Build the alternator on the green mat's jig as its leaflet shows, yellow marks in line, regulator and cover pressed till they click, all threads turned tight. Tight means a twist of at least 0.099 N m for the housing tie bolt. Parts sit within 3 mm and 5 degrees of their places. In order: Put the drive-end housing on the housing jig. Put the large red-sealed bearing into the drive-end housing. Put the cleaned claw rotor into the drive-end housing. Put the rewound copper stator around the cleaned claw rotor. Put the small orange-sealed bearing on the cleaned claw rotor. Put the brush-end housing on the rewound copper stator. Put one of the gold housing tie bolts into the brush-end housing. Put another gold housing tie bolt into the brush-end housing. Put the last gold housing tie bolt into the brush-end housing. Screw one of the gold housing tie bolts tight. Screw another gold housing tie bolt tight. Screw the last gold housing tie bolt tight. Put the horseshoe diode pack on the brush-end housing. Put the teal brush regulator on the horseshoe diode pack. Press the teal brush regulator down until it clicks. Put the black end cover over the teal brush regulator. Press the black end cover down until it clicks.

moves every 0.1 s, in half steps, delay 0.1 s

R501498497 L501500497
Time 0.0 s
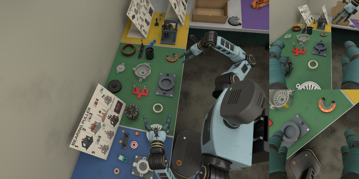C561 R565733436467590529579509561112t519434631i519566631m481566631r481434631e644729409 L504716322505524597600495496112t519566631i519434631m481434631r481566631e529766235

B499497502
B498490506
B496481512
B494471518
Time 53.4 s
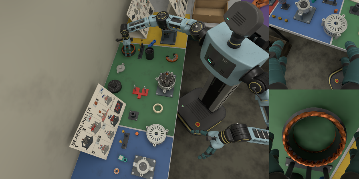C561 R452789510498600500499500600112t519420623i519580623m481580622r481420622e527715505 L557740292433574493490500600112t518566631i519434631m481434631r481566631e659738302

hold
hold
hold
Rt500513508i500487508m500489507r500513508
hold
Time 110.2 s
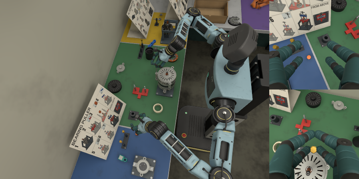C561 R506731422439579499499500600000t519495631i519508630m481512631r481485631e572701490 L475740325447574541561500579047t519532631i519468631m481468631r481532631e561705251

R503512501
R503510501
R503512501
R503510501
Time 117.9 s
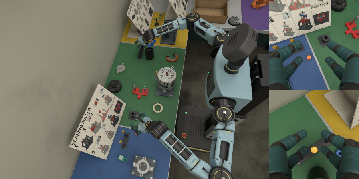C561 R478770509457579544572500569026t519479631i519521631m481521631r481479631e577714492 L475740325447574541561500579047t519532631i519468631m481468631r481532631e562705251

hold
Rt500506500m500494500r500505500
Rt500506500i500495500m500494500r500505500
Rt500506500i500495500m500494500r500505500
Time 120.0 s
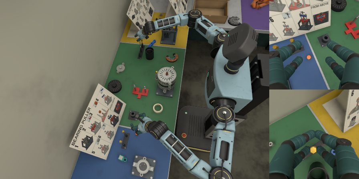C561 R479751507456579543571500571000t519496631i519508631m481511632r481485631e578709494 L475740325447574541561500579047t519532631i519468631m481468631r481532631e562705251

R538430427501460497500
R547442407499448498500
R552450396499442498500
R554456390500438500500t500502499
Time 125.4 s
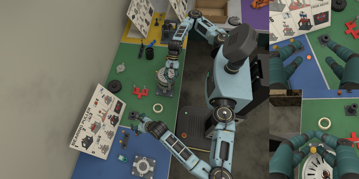C561 R530744396486578440403501524000t519495630i519508631m481511632r481485631e578710493 L475740325447574541561500579047t519532631i519468631m481468631r481532631e561705251

R504528500
R503520501
R503516501
R503514501
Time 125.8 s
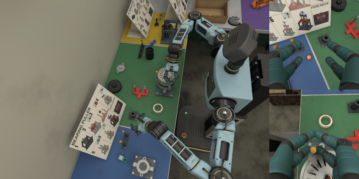C561 R530750396486578440403501524000t519495630i519508631m481511632r481485631e579713494 L475740325447574541561500579047t519532631i519468631m481468631r481532631e561705251

R503510501
Ri500497498
hold
hold
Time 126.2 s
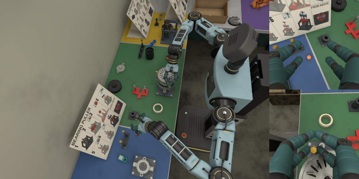C561 R530753396486578440403501524000t519495630i519508630m481512632r481485631e579714494 L475740325447574541561500579047t519532631i519468631m481468631r481532631e561705251

Rt500501500i500497499
Rt500497500i500501500m500497498r500503499
Rt500488501i500508501m500504499r500498500
Rt500484500i500513501m500508499r500495500
Rm500508500
Rt500493500r500496500
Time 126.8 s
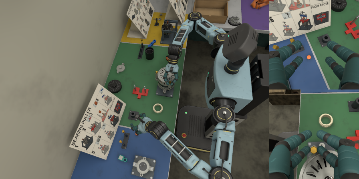C561 R530753396486579440403501524013t519485631i519515631m481515631r481484631e579714494 L475740325447574541561500579047t519532631i519468631m481468631r481532631e562705251

Rt500498500m500502500
Ri500501500r500499500
R503498501i500499500
Rt500501500i500499500
hold
Ri500499500
R502498499
hold
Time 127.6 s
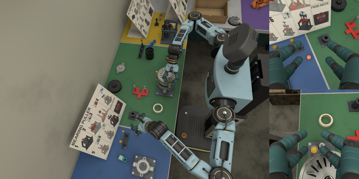C561 R530752396486579440403501524024t519480631i519520631m481520631r481480631e579713494 L475740325447574541561500579047t519532631i519468631m481468631r481532631e561705251

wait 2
R500466509500502500500
R496436520500504500500t500499500i500501500m500501500r500499500e507472506
R486426544500510500500e524464513
R477438568500516500500m500501500
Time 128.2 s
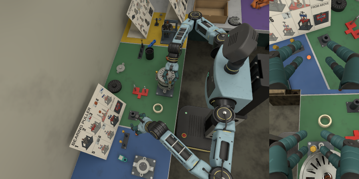C561 R529748397485579440403501525024t519480631i519520631m481520631r481480631e580712494 L475740325447574541561500579047t519532631i519468631m481468631r481532631e561705251

R467458595500524500500
R462474611500528500500
R457492620500530500500
R456504622501530502500
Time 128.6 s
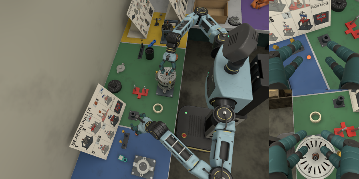C561 R524739412478579442407501537026t519479631i519521631m481521631r481479631e589707498 L475740325447574541561500579047t519532631i519468631m481468631r481532631e562705251

R456516622503530501500
R456522622503532501500
R456526622502532499500
R456526622501532502500
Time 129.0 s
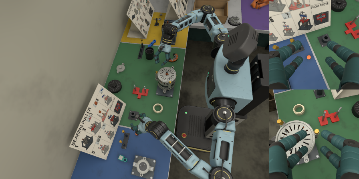C561 R516741433468578447415501553026t519479631i519521631m481521631r481479631e599707500 L475740325447574541561500579047t519532631i519468631m481468631r481532631e561705251

R456526622501532502500
R454526623503532501500
R456528622502530499500
R455528621502532499500
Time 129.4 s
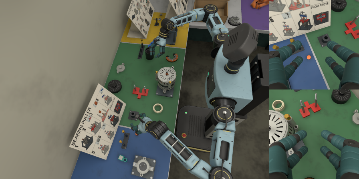C561 R507745454458578454427501568026t519479631i519521631m481521631r481479631e604708500 L475740325447574541561500579047t519532631i519468631m481468631r481532631e561705251

R455528621503532501500
R455526621503532501500
R453526622503532501500
R453526622503532501500e468502497
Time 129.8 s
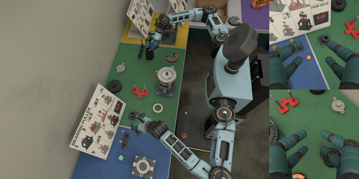C561 R499750476451579462440501580026t519479631i519521631m481521631r481479631e603709500 L475740325447574541561500579047t519532631i519468631m481468631r481532631e561705251

R455528621503532501500
R455526621503532501500
R455526621503532501500
R455530616503532501500
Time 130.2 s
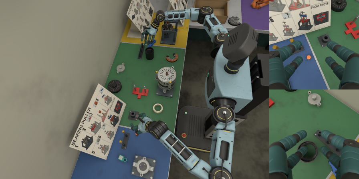C561 R491754497445579472456501590026t519479631i519521631m481521631r481479631e597710499 L475740325447574541561500579047t519532631i519468631m481468631r481532631e561705251

R461538605504528500500
R468542586504524500500
R479532554
R490516525503508501500
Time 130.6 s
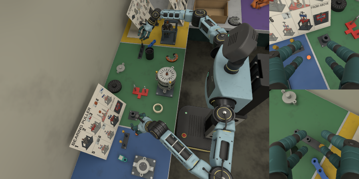C561 R483760516441579481471501596026t519479631i519521631m481521631r481479631e587713497 L475740325447574541561500579047t519532631i519468631m481468631r481532631e562705251

R498506505503504501500
hold
R502500499
hold
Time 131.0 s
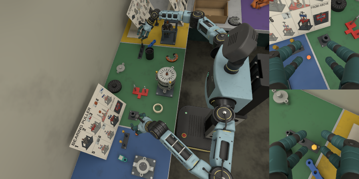C561 R482763519441579484474500597026t519479631i519521631m481521631r481479631e584714496 L476740325447574541561500579047t519532631i519468631m481468631r481532631e562705251

R499502498
R495506498
R494518496
R494530496
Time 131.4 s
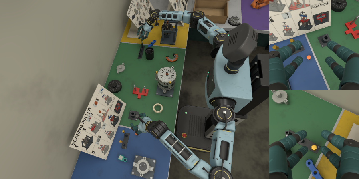C561 R482763519441579485475500597026t519479631i519521631m481521631r481479631e584714496 L475740325447574541561500579047t519532631i519468631m481468631r481532631e562705251

R496534497
R499530498
R502520499
hold
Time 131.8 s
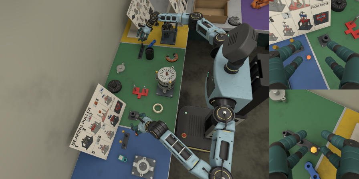C561 R480769519441579485475500597026t519479631i519521631m481521631r481479631e582716494 L475740325447574541561500579047t519532631i519468631m481468631r481532631e562705251

hold
hold
Rt500504500i500495500m500495500r500505500
hold
Rt500504500i500495500m500495500r500505500
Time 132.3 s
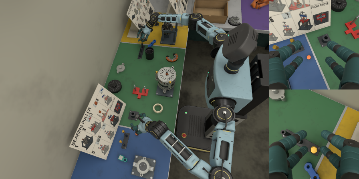C561 R481770519441579485475500597024t519479631i519520631m481520631r481480631e582716494 L475740325447574541561500579047t519532631i519468631m481468631r481532631e562705251

Rt500504500i500495500m500495500r500505500
Rt500504500i500495500m500495500r500505500
Rt500504500i500495500m500495500r500505500
Rt500504500i500495500m500499500r500501500
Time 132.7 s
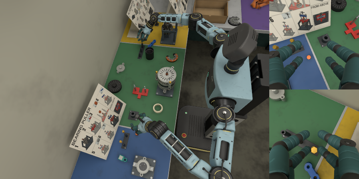C561 R480770519441579485475500597013t519485631i519514631m481514631r481486631e582716494 L475740325447574541561500579047t519532631i519468631m481468631r481532631e562705251

Rt500504501i500495500m500500499r500500499
Rt500504500i500495500m500500499r500500499
Rt500505500i500495500
Rt500506500i500496500
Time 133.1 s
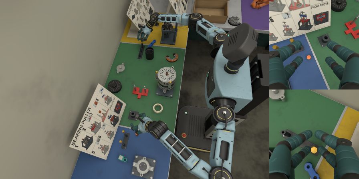C561 R481770519441579485475500597002t519490631i519508631m481514631r481486631e582716494 L475740325447574541561500579047t519532631i519468631m481468631r481532631e562705251

Rt500501500i500499500
Rt500507496i500487493m500487495r500513495
Rt500502498i500494497m500494498r500505498
Rt500505497i500490495m500490496r500510496
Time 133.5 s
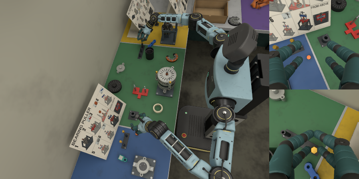C561 R480770519441579485475500597000t519493631i519506631m481513631r481487631e582716494 L475740325447574541561500579047t519532631i519468631m481468631r481532631e562705251

Rt500501499i500497498m500496499r500504499
Rr500504499
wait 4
R503498496
hold
hold
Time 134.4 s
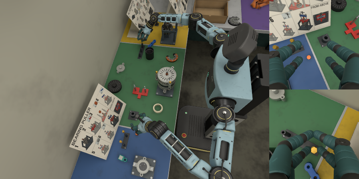C561 R481770519441579485475500597000t519492630i519505630m481513631r481486631e582716494 L475740325447574541561500579047t519532631i519468631m481468631r481532631e562705251

hold
R502460499
R502422499
R504394498
R506390493
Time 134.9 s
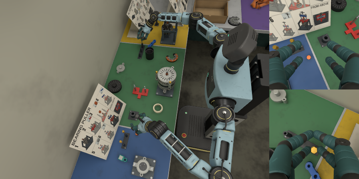C561 R480765519440579485475500597000t519492630i519505630m481513631r481486631e583714495 L475740325447574541561500579047t519532631i519468631m481468631r481532631e562705251

R515398480500492500500
R526412461500484500500
R543432437500472500500
R557446415500464500500
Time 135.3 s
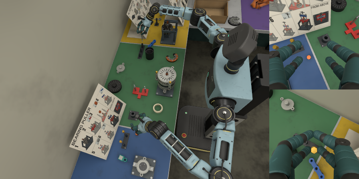C561 R482747516441579483471499596000t519492630i519505630m481513631r481486631e586709497 L475740325447574541561500579047t519532631i519468631m481468631r481532631e562705251

R568456401497456499500
R571464393497454499500
R572468391497452499500
R571468389497452499500
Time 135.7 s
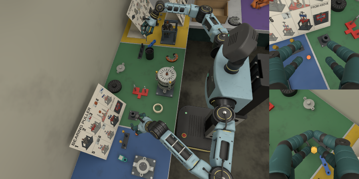C561 R493739500446579470451499587000t519492630i519505630m481513631r481486631e596707499 L476740325447574541561500579047t519532631i519468631m481468631r481532631e562705251

R573468388497450499500
R573468388497450499500
R573470388499450498500
R573470388499450498500
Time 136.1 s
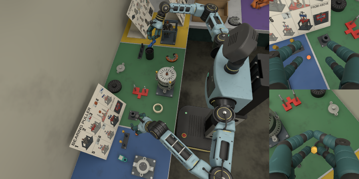C561 R505733481456579457429499570000t519492630i519505630m481513631r481486631e604706500 L475740325447574541561500579047t519532631i519468631m481468631r481532631e561705251

R574470390499452498500
R571470389497452499500
R571468389497452499500
R571470389497450499500
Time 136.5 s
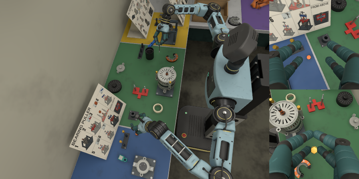C561 R518728462470579447412498548000t519492630i519505630m481513631r481486631e607705501 L475740325447574541561500579047t519532631i519468631m481468631r481532631e561705251

R573470388497450499500e482490500 Le496500502
R572472391498452496500e475490499
R568480395498454496500e473492499
R562496407497458499500
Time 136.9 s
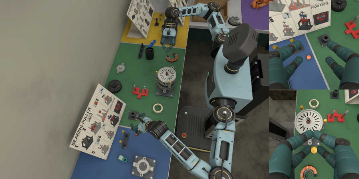C561 R530723443486579441402499521000t519492630i519505630m481513631r481486631e606704500 L475740325447574541561500579047t519532631i519468631m481468631r481532631e561705251

R546524429497468499500
R531546454497478499500
R518542476
R508524489
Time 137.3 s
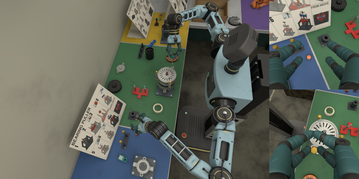C561 R539726429499579439400499501000t519492630i519505630m481513631r481486631e603704500 L475740325447574541561500579047t519532631i519468631m481468631r481532631e561705251

hold
hold
hold
R503500501
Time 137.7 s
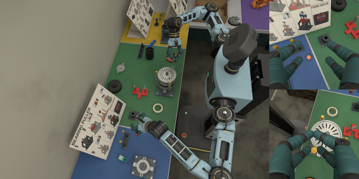C561 R539729428501579438400500499000t519492630i519505630m481513631r481486631e603704500 L475740325447574541561500579047t519532631i519468631m481468631r481532631e561705251

R501504502
R501508502i500496499
R501510502
R500510500
R502510499i500497498
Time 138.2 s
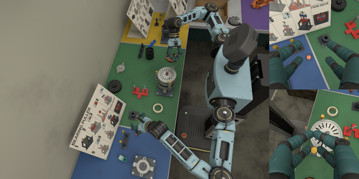C561 R539730428501579438400500499000t519492630i519505631m481513631r481486631e603705500 L475740325447574541561500579047t519532631i519468631m481468631r481532631e561705251

R502512499
R503512501
R503512501
R503512501
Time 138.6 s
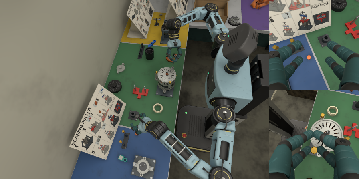C561 R539732428501579438400500499000t519492630i519505630m481513631r481486631e603705500 L475740325447574541561500579047t519532631i519468631m481468631r481532631e561705251

R502512499i500496499
hold
hold
hold
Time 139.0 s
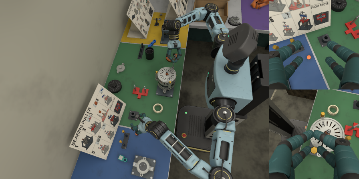C561 R539734428501579438400500499000t519492630i519505630m481513631r481486631e604705500 L475740325447574541561500579047t519532631i519468631m481468631r481532631e561705251

hold
R503524501
R503548501
R503566501i500497498
